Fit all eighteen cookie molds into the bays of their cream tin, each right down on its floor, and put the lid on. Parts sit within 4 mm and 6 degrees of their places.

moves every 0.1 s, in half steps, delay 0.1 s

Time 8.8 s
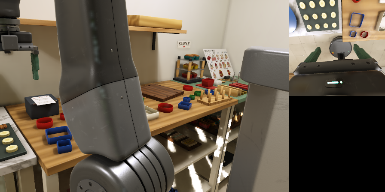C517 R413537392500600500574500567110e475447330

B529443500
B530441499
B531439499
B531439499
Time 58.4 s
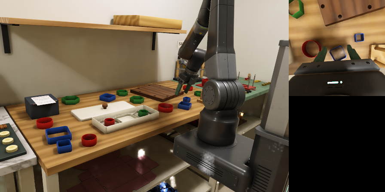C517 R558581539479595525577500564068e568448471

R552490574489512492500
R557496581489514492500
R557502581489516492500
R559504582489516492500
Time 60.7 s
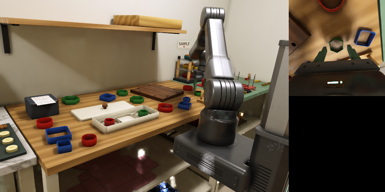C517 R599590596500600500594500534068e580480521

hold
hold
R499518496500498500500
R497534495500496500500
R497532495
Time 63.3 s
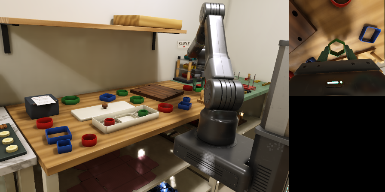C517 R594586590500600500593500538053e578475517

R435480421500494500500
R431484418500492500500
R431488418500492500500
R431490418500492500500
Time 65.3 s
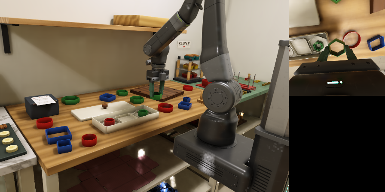C517 R518577505501600501578499562053e554448458

R443508437500494502500
R454514448500494502500
R467514461
R477514475498498500500
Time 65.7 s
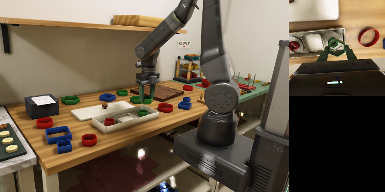C517 R507579492500600500575499566053e550448454

R488518487
R496524497
R502522500
R502514500
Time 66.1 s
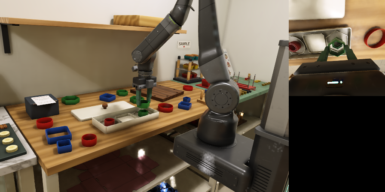C517 R504584490501600500575500566053e545450454

R502506498
hold
hold
hold
hold
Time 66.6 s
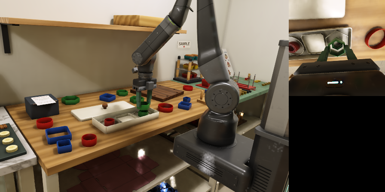C517 R504585490500600500575500566053e543450455

hold
R502500502
hold
hold
R502500500
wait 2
R502504498
R505510497
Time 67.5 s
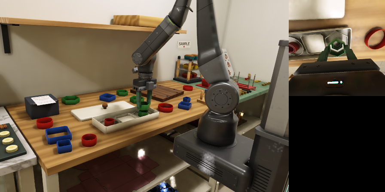C517 R504585490500600500575500566053e543450455

R502518498
R502524500
R500530500
R500532500
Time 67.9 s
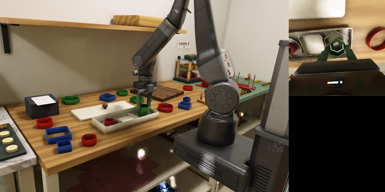C517 R505589490501600500575500566053e540452457

R502528500
R502518500
R502508500
hold
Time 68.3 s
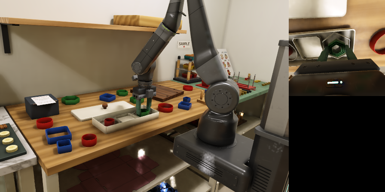C517 R505595490501600500575500566053e534454459

hold
R502500500500500500524
hold
hold
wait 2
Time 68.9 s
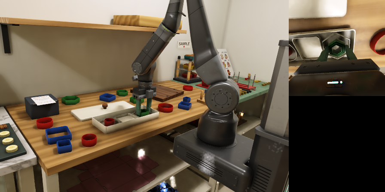C517 R505595490500600500575500566063e534454460

R500500498
hold
hold
hold
R502470500
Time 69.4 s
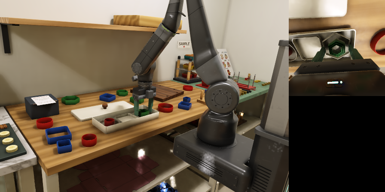C517 R505595490500600500575500566077e534455459

R499444504
R493452525
R481478551500502500500
R470492576500504500500
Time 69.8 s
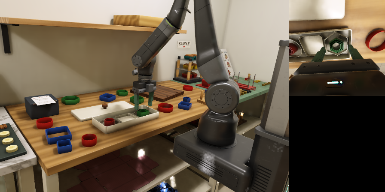C517 R504587492500600500575500566077e541451457

R463492588500504500500
R462494594500506500500
R462496596
R459496598502504500500
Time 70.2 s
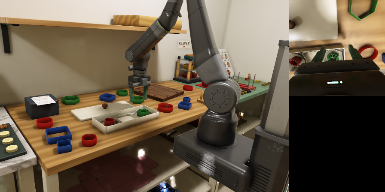C517 R496586510500600499577500564077e536456467

R459496598502506500500
R462498596
R462498596502504500500
R462498596502506500500
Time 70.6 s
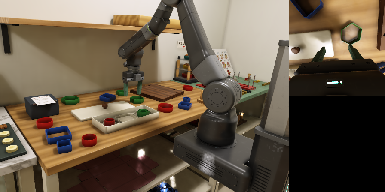C517 R488585532500600500579500561077e529463479

R461498598500506500500
R459498598500504500500
R460500596502504500500
R463502588502504500500
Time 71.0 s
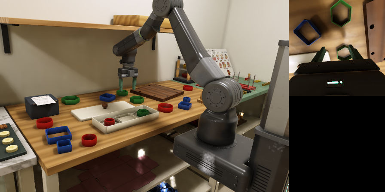C517 R479585554501600499581500558077e522474491

R467504579502504502500
R475504562502504502500
R483506543
R491514523
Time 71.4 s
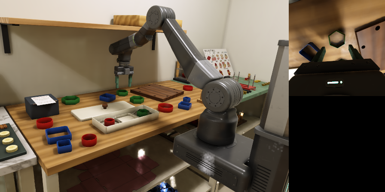C517 R472586571500600500583500555077e517486502

R499520506
R502514498
hold
hold
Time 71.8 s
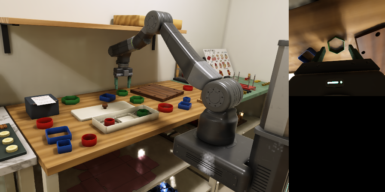C517 R471589574500600500583500555077e516489504

hold
R501516496
R499532494
R499532496
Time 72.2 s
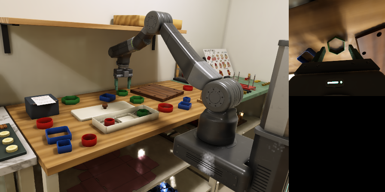C517 R471592574500600500583500555077e516490504

R500520498
R502508498
hold
hold
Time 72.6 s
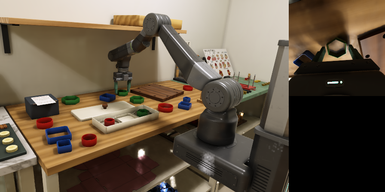C517 R471596574500600500583500555077e515492505

hold
R500498498500500500482
hold
hold
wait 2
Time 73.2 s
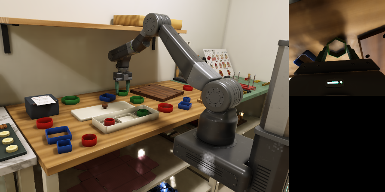C517 R471596574500600500583500555063e515492505

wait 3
R502474498
R503450495
R511448478
R519462455500498500500
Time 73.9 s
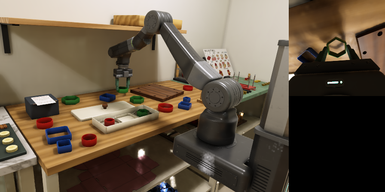C517 R471589573500600500583500555063e516489504

R528470434500496500500
R533472421498496500500
R537476412498496500500
R539480408500496500500
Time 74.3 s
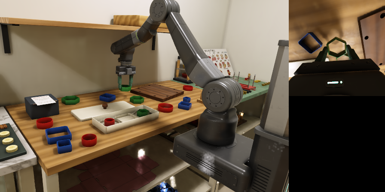C517 R477583558500600500582500557063e521477495

R540484406500496498500
R540486406498496498500
R540488406498496500500
R539488408500496500500
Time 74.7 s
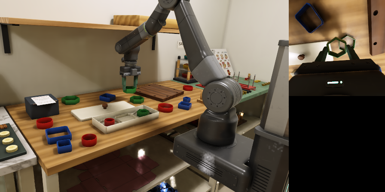C517 R485580538500600500580500560063e528465482

R539490408500496500500
R540490406498494500500
R540490406
R539492408500496500500
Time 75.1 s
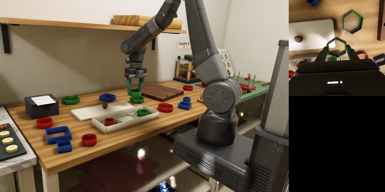C517 R493578518500600500578500563063e536456469

R539496410500496500500
R538500414500496500500
R534506425498496500500
R527510438
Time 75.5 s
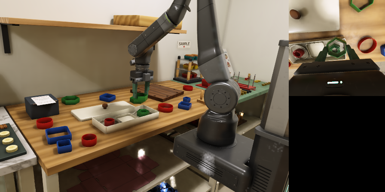C517 R501578499500600501576499565063e545450458

R519512455498498500500
R512512470500498500500
R507518485
R503522496
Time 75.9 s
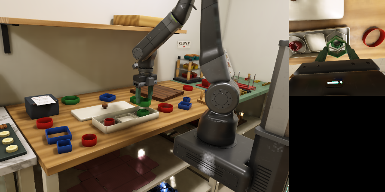C517 R504581490500600500575500566063e548449453

R500520500
R500514500
R502508500
hold
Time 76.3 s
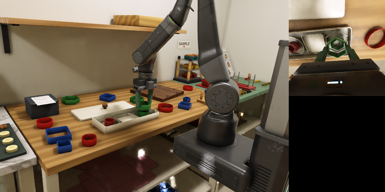C517 R504585490500600500575500566063e544450455

hold
hold
R500504500
R500510500
R500518500
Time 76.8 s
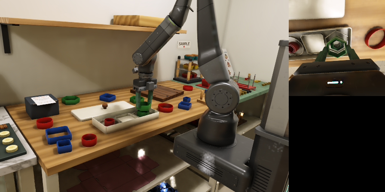C517 R505586490500600500575500566063e543450455

R502524500
R502530500
R502532498
R502526498
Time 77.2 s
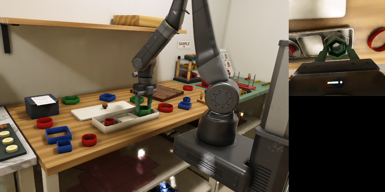C517 R504591490500600500575500566063e539452457

R502518498
R500510500
hold
R500500500
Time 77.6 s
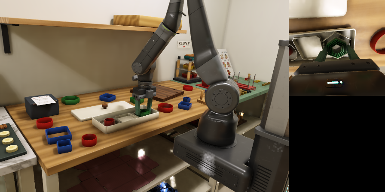C517 R505595490500600500575500566063e534454459

hold
R502500500500500500515
hold
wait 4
R500498498
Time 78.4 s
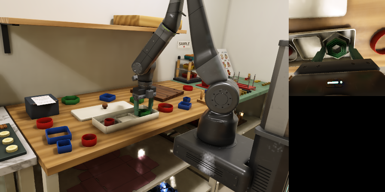C517 R505595490500600500575500566078e534454459

hold
hold
hold
R502468500
R502442500
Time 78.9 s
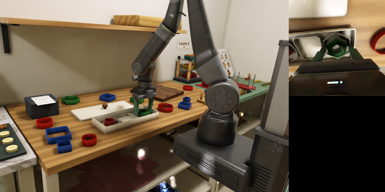C517 R504595490500600500575500566078e534454459

R502456498
R502486498
hold
hold
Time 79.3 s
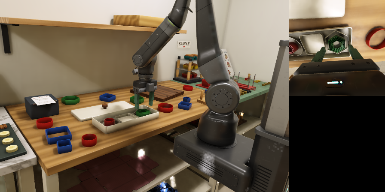C517 R505587490500600500575500566078e542451456

R497488526500500500509
R491476553500502500500
R486476579500506502500
R485482593500506500500
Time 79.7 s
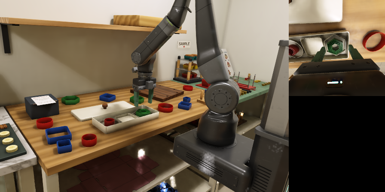C517 R504584495500600500576500566078e543451458

R483488603500506500500
R483494605502506500500
R483498605502508500500
R483504605500508500500
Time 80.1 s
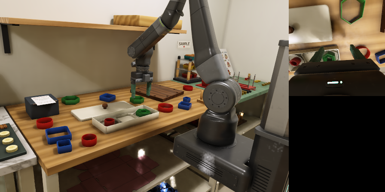C517 R500582517500600500579500562087e539455468

R484510597500506500500
R487516585502504500500
R489516563502504500500
R493518543
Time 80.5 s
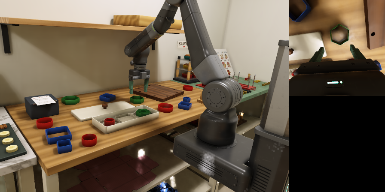C517 R496584538500600499581500558087e533462482

R498522522502502500500
R501524506
R500512498
hold
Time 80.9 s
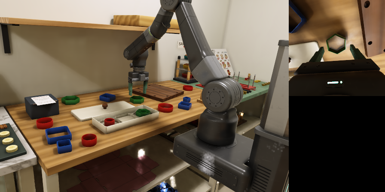C517 R496589544500600500582500557087e530466487

hold
R500500498
hold
hold
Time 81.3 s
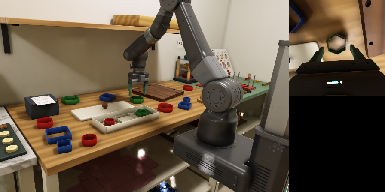C517 R495589544500600500582500557087e530466487

R500516498
R500534500
R500532500
R500518498500498500500
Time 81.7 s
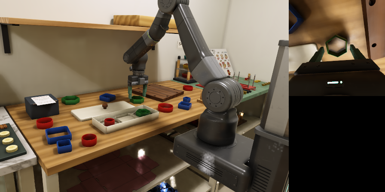C517 R495594544500600500582500557087e528468489

R501508496
hold
hold
R502498500
R502498500500500500482
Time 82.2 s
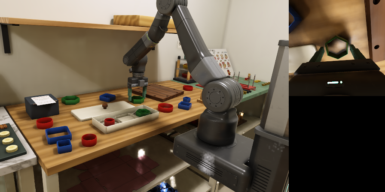C517 R495596544500600500582500557087e527469490

hold
hold
hold
hold
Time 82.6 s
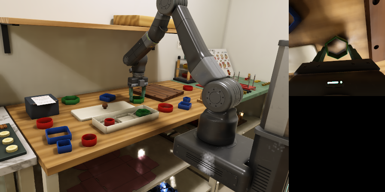C517 R495596544500600500582500558072e527469490

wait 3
R500472498
R501450494
R505448476
R509462457500498500500
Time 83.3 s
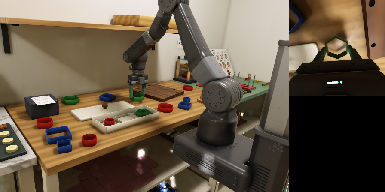C517 R495591544500600500582500557072e529467487

R513468435500496500500
R517468420500496500500
R518472412500496500500
R517476408498494500500
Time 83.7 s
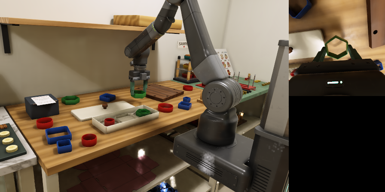C517 R497583531500600500581500559072e535459477

R517482406498494500500
R517484406500494500500
R519490408500494500500
R518494412500494500500
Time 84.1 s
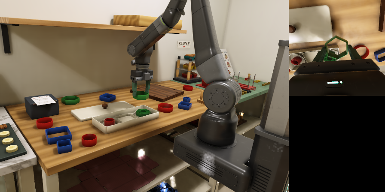C517 R501579511500600500578500563072e542452464

R516500424498496500500
R513506437498496502500
R509510455
R506510469500498500500
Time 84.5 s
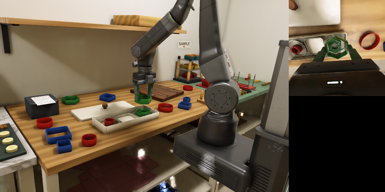C517 R504579494500600500576500565072e547449455

R504516482
R501522494
R502522500
R502514500
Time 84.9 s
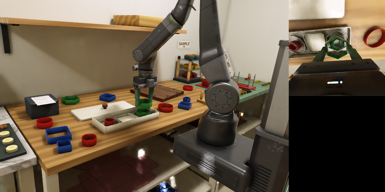C517 R504583490500600500575500566072e546449454

R502506500
hold
R500500500
hold
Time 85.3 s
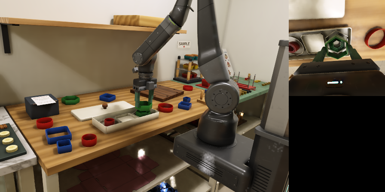C517 R504585490500600500575500566072e544450455

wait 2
R502504500
R502510500
R500518500
R500524500
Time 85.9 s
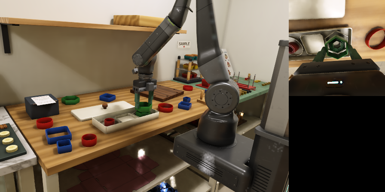C517 R504587490500600500575500566072e543451456

R502530500
R502532500
R502526498
R502518498
